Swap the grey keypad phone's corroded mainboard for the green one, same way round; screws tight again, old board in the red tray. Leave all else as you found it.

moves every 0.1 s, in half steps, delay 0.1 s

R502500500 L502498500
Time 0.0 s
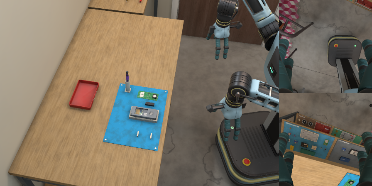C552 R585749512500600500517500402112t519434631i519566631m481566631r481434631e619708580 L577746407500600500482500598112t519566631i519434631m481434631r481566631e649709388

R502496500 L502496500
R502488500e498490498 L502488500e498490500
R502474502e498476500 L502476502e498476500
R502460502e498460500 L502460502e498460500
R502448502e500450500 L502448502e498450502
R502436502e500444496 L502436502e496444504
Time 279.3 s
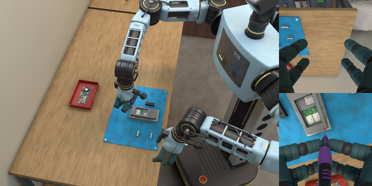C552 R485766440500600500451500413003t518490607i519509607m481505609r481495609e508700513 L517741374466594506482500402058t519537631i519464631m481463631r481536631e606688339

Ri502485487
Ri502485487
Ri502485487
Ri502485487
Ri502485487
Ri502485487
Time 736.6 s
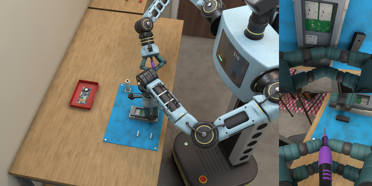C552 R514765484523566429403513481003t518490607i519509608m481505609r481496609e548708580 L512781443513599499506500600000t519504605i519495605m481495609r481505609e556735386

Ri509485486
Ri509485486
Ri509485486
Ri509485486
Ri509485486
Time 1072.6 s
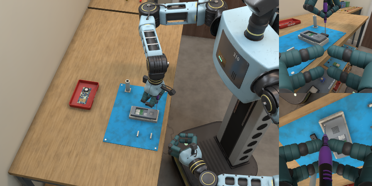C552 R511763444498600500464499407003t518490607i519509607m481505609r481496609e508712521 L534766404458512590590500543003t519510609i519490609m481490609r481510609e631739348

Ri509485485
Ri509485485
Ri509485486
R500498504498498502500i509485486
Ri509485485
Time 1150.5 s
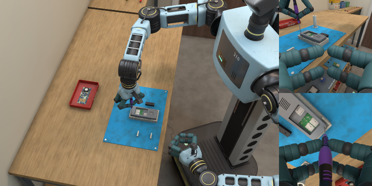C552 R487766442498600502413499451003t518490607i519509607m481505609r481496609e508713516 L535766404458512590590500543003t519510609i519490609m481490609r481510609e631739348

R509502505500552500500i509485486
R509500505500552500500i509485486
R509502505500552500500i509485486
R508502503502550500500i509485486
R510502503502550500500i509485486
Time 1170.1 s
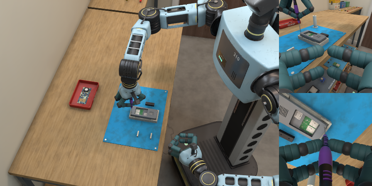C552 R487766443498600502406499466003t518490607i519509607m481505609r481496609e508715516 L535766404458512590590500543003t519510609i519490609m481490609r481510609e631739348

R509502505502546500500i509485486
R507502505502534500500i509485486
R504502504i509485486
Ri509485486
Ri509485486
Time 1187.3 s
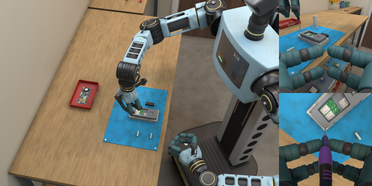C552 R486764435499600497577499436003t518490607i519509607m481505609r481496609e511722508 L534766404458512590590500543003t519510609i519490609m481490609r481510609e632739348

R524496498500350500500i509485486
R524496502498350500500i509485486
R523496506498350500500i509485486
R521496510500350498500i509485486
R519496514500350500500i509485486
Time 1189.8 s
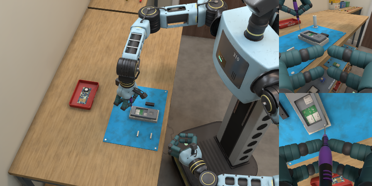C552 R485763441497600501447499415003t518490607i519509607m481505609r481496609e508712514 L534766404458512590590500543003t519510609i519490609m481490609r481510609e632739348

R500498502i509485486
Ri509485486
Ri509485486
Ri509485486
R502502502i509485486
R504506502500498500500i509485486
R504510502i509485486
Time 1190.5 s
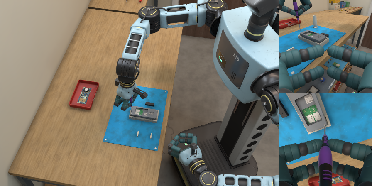C552 R485763441497600501447499415003t518490607i519509607m481505609r481496609e508712514 L534766404458512590590500543003t519510609i519490609m481490609r481510609e632739348

R504510502i509485486
R502508502i509485486
R502506502i509485486
R502506502i509485486
R502506502i509485486
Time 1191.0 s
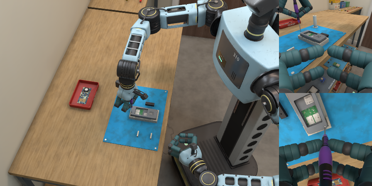C552 R485765441497600501448499415003t518490607i519509607m481505609r481496609e508713514 L534766404458512590590500543003t519510609i519490609m481490609r481510609e632739348

Ri509485486
Ri509485486
Ri509485486
Ri509485486
Ri509485486
Ri509485486
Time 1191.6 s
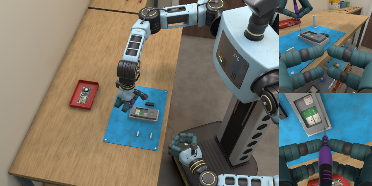C552 R485766441497600501448499415003t518490607i519509607m481505609r481496609e508713514 L535766404458512590590500543003t519510609i519490609m481490609r481510609e632739348

Ri509485486
R500500502i509485486
R500498502i509485486
R500496502i509485486
Ri509485486
Ri509485486
R502502502i509485486
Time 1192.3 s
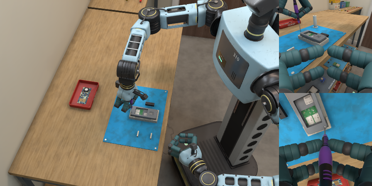C552 R485765441497600501448499415003t518490607i519509607m481505609r481496609e508713514 L534766404458512590590500543003t519510609i519490609m481490609r481510609e632739348

Ri509485486
Ri509485486
Ri509485486
Ri509485486
Ri509485486
Ri509485486
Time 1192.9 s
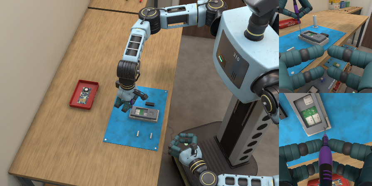C552 R485765441497600501448499415003t518490607i519509607m481505609r481496609e508713514 L535766404458512590590500543003t519510609i519490609m481490609r481510609e632739348

Ri509485486
Ri509485486
R500502504500502502500i509485486
R503502506500514502500i509485486
R503502508500528500500i509485486
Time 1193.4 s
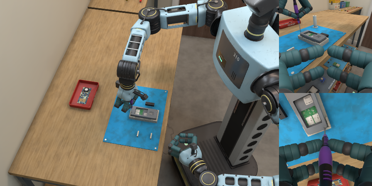C552 R485765441497600501447499415003t518490607i519509607m481505609r481496609e508713514 L535766404458512590590500543003t519510609i519490609m481490609r481510609e632739348

R505502508500540500500i509485486
R507502507500546500500i509485486
R507502507500548500500i509485486
R507502507500548500500i509485486
R507502507500548500500i509485486
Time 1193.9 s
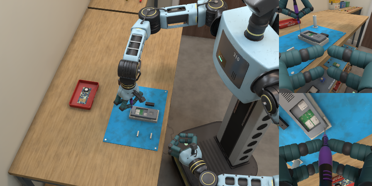C552 R486766442497600501424499435003t518490607i519509607m481505609r481496609e508714515 L535766404458512590590500543003t519510609i519490609m481490609r481510609e632739348

R507502507500548500500i509485486
R507502507500548500500i509485486
R509502507500548500500i509485486
R509502507500548500500i509485486
R509502505500548500500i509485486
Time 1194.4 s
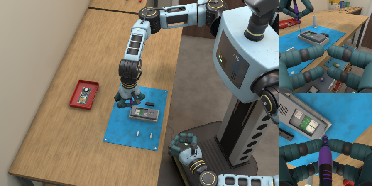C552 R487766443498600502407499463003t518490607i519509607m481505609r481496609e508714516 L535766404458512590590500543003t519510609i519490609m481490609r481510609e632739348

R509502505502548500500i509485486
R508502503502546500500i509485486
R506502503502534500500i509485486
R504502504500520500500i509485486
Ri509485486
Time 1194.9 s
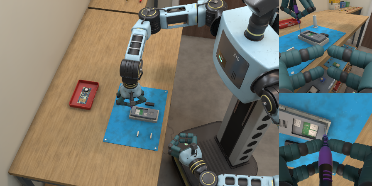C552 R488766443499600503401499489003t518490607i519509607m481505609r481496609e508715516 L535766404458512590590500543003t519510609i519490609m481490609r481510609e631739348

Ri509485486
Ri509485486
Ri509485486
Ri509485486
Ri509485486
R502502502500502500500i509485486
R504502502500514500500i509485486
R506502503500528500500i509485486
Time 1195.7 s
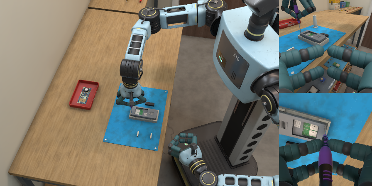C552 R488766443499600502400499491003t518490607i519509607m481505609r481496609e508715516 L535766404458512590590500543003t519510609i519490609m481490609r481510609e632739348

R508502503502540500500i509485486
R508502503502546500500i509485486
R508502501502548500500i509485486
R508502501500548500500i509485486
R508502501500548500500i509485486
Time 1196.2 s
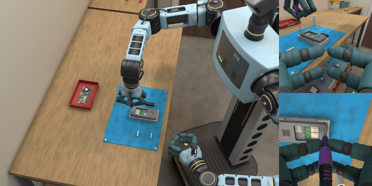C552 R490766443500600503402499519003t518490607i519509607m481505609r481496609e508715516 L535766404458512590590500543003t519510609i519490609m481490609r481510609e632739348

R508502499500548500500i509485486e501510494
R508502499500548500500i509485486e501510494
R508502499500548500500i509485486e501510494
R508502499500548500500i509485486e502510496
R508502499502548500500i509485486
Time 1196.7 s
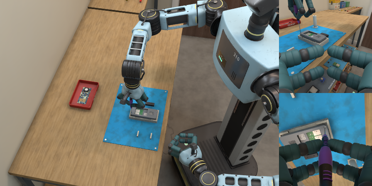C552 R491766442501600503413499550003t518490607i519509607m481505609r481496609e509717515 L535766404458512590590500543003t519510609i519490609m481490609r481510609e631739348

R508502497502548500500i509485486
R508502497500546500500i509485486
R506502497500534500500i509485486
Ri509485486
Ri509485486
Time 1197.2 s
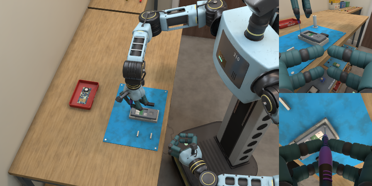C552 R492766442501600503432499573003t518490607i519509607m481505609r481496609e509718515 L535766404458512590590500543003t519510609i519490609m481490609r481510609e631739348

Ri509485486
Ri509485486
Ri509485486
Ri509485486
Ri509485486
R502502502500506500500i509485486
R502502500500520500500i509485486
R504502498500534500500i509485486
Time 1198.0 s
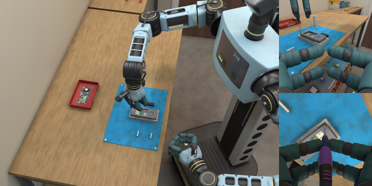C552 R493766441501600503434499575003t518490607i519509607m481505609r481496609e509718515 L535766404458512590590500543003t519510609i519490609m481490609r481510609e631739348

R506502497500544500500i509485486
R506502497500546500500i509485486
R506502495500548500500i509485486
R504502496500548500500i509485486
R504502496500548500500i509485486
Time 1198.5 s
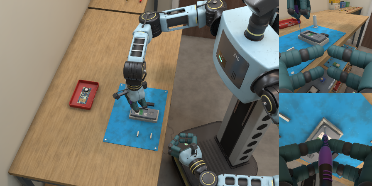C552 R493766440502600502459499591003t518490607i519509607m481505609r481496609e509719514 L535766404458512590590500543003t519510609i519490609m481490609r481510609e631739348

R504502496500548500500i509485486
R504502496500548500500i509485486
R501502494500548500500i509485486
R501502494500548500500i509485486
R499502494500548500500i509485486
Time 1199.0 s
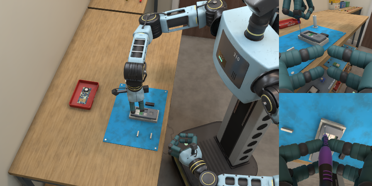C552 R494766439502600501491499600003t518490607i519509607m481505609r481496609e509719512 L535766404458512590590500543003t519510609i519490609m481490609r481510609e631739348

R500502496500548498500i509485486
R500502496500540498500i509485486
R502502498500526498500i509485486
R502502500500514500500i509485486
Ri509485486
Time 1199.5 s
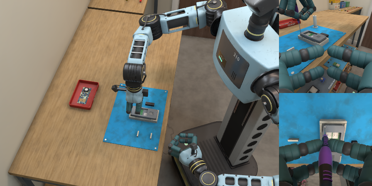C552 R494766437503600500518499598003t518490607i519509607m481505609r481496609e510720511 L535766404458512590590500543003t519510609i519490609m481490609r481510609e631739348

Ri509485486
Ri509485486
R500502504i509485486
Ri509485486
Ri509485486
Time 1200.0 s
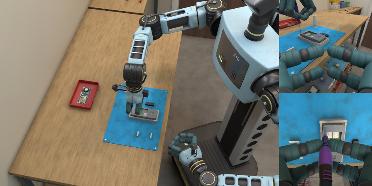C552 R494766438503600500520499598003t518490607i519509607m481505609r481496609e510720511 L535766404458512590590500543003t519510609i519490609m481490609r481510609e631739348

Ri509485486
Ri509485486
Ri509485486
Ri509485486
Ri509485486
Ri509485486
Ri509485486
R500502502500502500500i509485486
R500502500500514500500i509485486
R500502498500528500500i509485486
R500502496500540500500i509485486
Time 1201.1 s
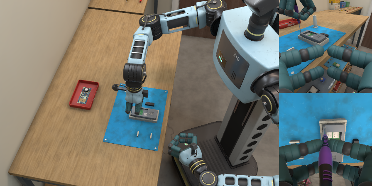C552 R494766437503600500526499597003t518490607i519509607m481505609r481496609e510720511 L535766404458512590590500543003t519510609i519490609m481490609r481510609e631739348

R500502496500544498500i509485486
R498502496500546498500i509485486
R498502496500548500500i509485486
R498502496500548500500i509485486
R498502496500548500500i509485486
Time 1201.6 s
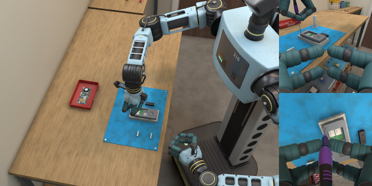C552 R493766436503600500555499584003t518490607i519509607m481505609r481496609e510720510 L535766404458512590590500543003t519510609i519490609m481490609r481510609e631739348

R496502496500548500500i509485486
R496502496500548500500i509485486
R496502496498548500500i509485486
R494502497498548500500i509485486
R494502499498548500500i509485486
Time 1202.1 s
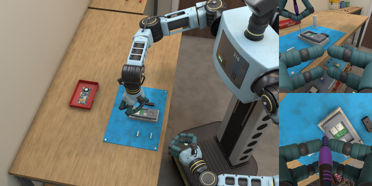C552 R492766435503600499579499561003t518490607i519509607m481505609r481496609e510721509 L535766404458512590590500543003t519510609i519490609m481490609r481510609e631739348

R494502499500546500500i509485486
R496502500500532500500i509485486
R498502500500518500500i509485486
Ri509485486
Ri509485486
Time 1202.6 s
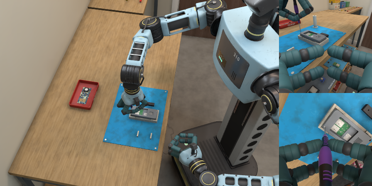C552 R491766434502600498590499543003t518490607i519509607m481505609r481496609e510721508 L535766404458512590590500543003t519510609i519490609m481490609r481510609e631739348

Ri509485486
Ri509485486
R500502502498508500500i509485486
R498502500498522500500i509485486
R496502500498536500500i509485486
R494502501500544500500i509485486
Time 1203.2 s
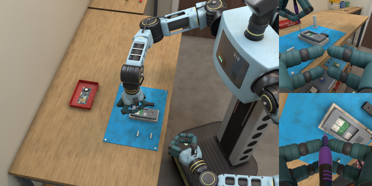C552 R491766434502600498594499534003t518490607i519509607m481505609r481496609e510722508 L535766404458512590590500543003t519510609i519490609m481490609r481510609e631739348

R494502501500546500500i509485486
R494502501500546500500i509485486
R492502501500548500500i509485486
R492502503500548500500i509485486e504510496
R492502503498548500500i509485486e504512496
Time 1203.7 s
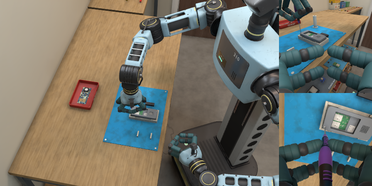C552 R489766434501600498600499502003t518490607i519509607m481505609r481496609e511722508 L535766404458512590590500543003t519510609i519490609m481490609r481510609e631739348

R494502503498548500500i509485486
R494502503498548500500i509485486
R492502505500548500500i509485486
R492502505500548500500i509485486
R492502505500548500500i509485486
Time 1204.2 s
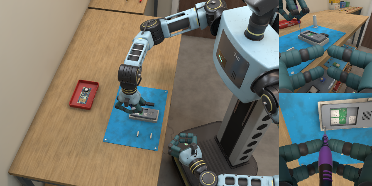C552 R488766434500600497595499470003t518490607i519509607m481505609r481496609e511724507 L535766404458512590590500543003t519510609i519490609m481490609r481510609e631739349

R494502505500540500500i509485486
Ri509485486
Ri509485486
Ri509485486
Ri509485486
